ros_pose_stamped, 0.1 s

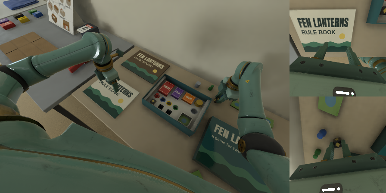R 577 -236 29, 0 0 -100, -97 -22 0, 24. L 383 293 130, 0 0 -100, -50 -87 0, 60. Base. Camera 128 26 564, 49 20 -85, 37 -93 0
right_pose: {position: {x: 0.5765, y: -0.2360, z: 0.0290}, orientation: {x: -0.782, y: 0.623, z: 0.001, w: 0.001}}
right_gripper: {position: 0.0239}
left_pose: {position: {x: 0.3831, y: 0.2934, z: 0.1301}, orientation: {x: 0.966, y: -0.258, z: 0.001, w: 0.001}}
left_gripper: {position: 0.0599}
base: {forward: 0.0000, left: 0.0000, turn_left: 0.000}

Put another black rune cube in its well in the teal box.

right_pose: {position: {x: 0.5757, y: -0.2353, z: 0.0395}, orientation: {x: -0.782, y: 0.623, z: 0.002, w: 0.001}}
right_gripper: {position: 0.0000}
left_pose: {position: {x: 0.3835, y: 0.2932, z: 0.1300}, orientation: {x: 0.966, y: -0.258, z: 0.000, w: 0.001}}
base: {forward: 0.0000, left: -0.0002, turn_left: 0.001}
